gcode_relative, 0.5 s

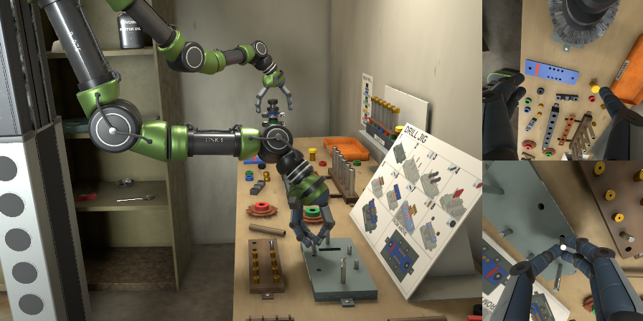R 598 -218 61, 9 -5 -99, -86 49 -11, 0, tips 0 -9 145, 12 10 147, -12 4 145. L 599 652 211, 0 0 -100, 99 12 0, 115, tips 0 67 146, 12 -65 147, -12 -65 147. Base. Camera 424 -1134 531, 2 96 -29, 100 -3 -4

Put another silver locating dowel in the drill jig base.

T1 G91 G1 X0.9 Y0.6 Z-7.1 A0.0 B5.0 C-0.4 S0.0
T2 G91 G1 X0.0 Y0.0 Z0.0 A0.0 B0.0 C0.0 S115.2
